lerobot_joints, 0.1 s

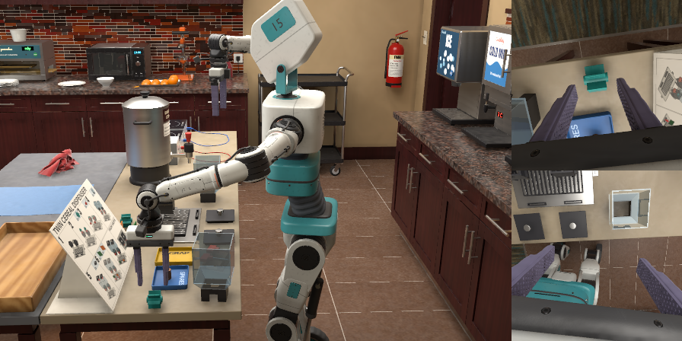R joints 143 33 -105 102 -44 97 -114, 349 -129 1226, 0 0 -100, 0 -100 0, 128. L joints 105 83 -122 72 97 -74 89, 383 633 887, 1 0 -100, 98 21 1, 62. Torso joints 397. Base. Camera -144 2013 1713, 15 -93 -32, -99 -16 0
{"right_j1.pos": 142.9, "right_j2.pos": 33.3, "right_j3.pos": -104.6, "right_j4.pos": 102.4, "right_j5.pos": -44.3, "right_j6.pos": 96.9, "right_j7.pos": -113.9, "right_grip.pos": 100, "left_j1.pos": 104.8, "left_j2.pos": 83.4, "left_j3.pos": -121.8, "left_j4.pos": 71.7, "left_j5.pos": 97.1, "left_j6.pos": -73.7, "left_j7.pos": 88.9, "left_grip.pos": 48, "t1.pos": 396.9, "forward.pos": 0.0, "left.pos": 0.0, "turn_left.pos": 0.0}

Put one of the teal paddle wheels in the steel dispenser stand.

{"right_j1.pos": 142.9, "right_j2.pos": 33.2, "right_j3.pos": -104.6, "right_j4.pos": 102.4, "right_j5.pos": -44.3, "right_j6.pos": 96.9, "right_j7.pos": -113.9, "right_grip.pos": 100, "left_j1.pos": 103.9, "left_j2.pos": 83.0, "left_j3.pos": -122.0, "left_j4.pos": 71.1, "left_j5.pos": 97.7, "left_j6.pos": -72.9, "left_j7.pos": 88.7, "left_grip.pos": 48, "t1.pos": 396.9, "forward.pos": -0.1, "left.pos": 0.0, "turn_left.pos": 0.0}
